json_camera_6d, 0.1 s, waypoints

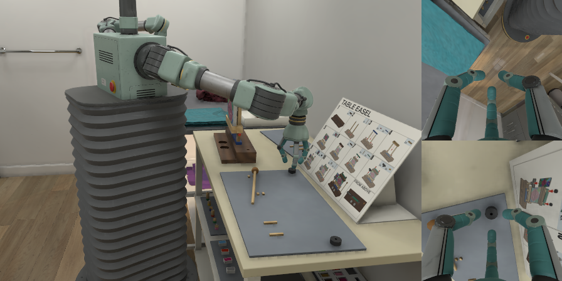R 309 79 1348, -2 94 33, 80 21 -56, 45, tips 0 -31 146, 26 16 147, -26 16 147. L -247 -327 1790, -2 94 33, -19 32 -93, 29, tips 0 22 147, 19 -11 147, -20 -11 147. Base. Camera 571, 2 -94 -33
{"right": {"position": [0.309, 0.079, 1.348], "rotation": [0.602, -0.254, 0.757, 0.799, 0.211, -0.564], "gripper": 0.045, "thumb": [0.000, -0.031, 0.146], "index": [0.026, 0.016, 0.147], "middle": [-0.026, 0.016, 0.147]}, "left": {"position": [-0.247, -0.327, 1.790], "rotation": [0.981, 0.082, -0.175, -0.193, 0.323, -0.927], "gripper": 0.029, "thumb": [0.000, 0.022, 0.147], "index": [0.019, -0.011, 0.147], "middle": [-0.020, -0.011, 0.147]}, "base": [0.000, 0.000, 0.000]}

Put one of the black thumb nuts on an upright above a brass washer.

{"right": {"position": [0.308, 0.103, 1.357], "rotation": [0.604, -0.254, 0.756, 0.797, 0.212, -0.566], "gripper": 0.046, "thumb": [0.000, -0.031, 0.146], "index": [0.027, 0.016, 0.147], "middle": [-0.027, 0.016, 0.147]}, "left": {"position": [-0.247, -0.327, 1.790], "rotation": [0.981, 0.082, -0.175, -0.193, 0.322, -0.927], "gripper": 0.028, "thumb": [0.000, 0.022, 0.147], "index": [0.019, -0.011, 0.147], "middle": [-0.019, -0.011, 0.146]}, "base": [0.000, 0.000, -0.001]}
